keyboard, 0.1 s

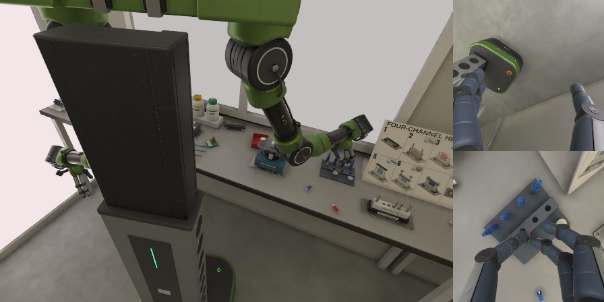R 575 731 874, 24 97 0, 49 -12 -86, 10, tips 0 -9 145, 12 30 146, -12 7 145. L -657 899 821, 23 97 -8, -30 15 94, 126, tips 0 75 145, 12 -74 147, -12 -74 147. Base. Camera 1663, 2 63 78, 100 -4 0

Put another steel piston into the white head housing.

R> d9 r6 s19 e3 l2 x10
